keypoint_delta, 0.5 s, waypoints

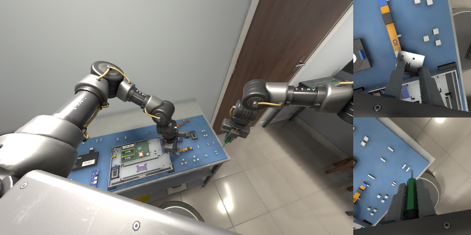R 265 527 324, 0 100 0, 92 0 -39, 16. L -9 621 308, 17 99 -4, -22 0 -97, 25. Base. Head 14 48. Camera 695, 0 74 67, 100 0 0

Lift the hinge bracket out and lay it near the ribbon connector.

R500500500514500494485500506 L540511444516499544486499496 B500500500 E499500
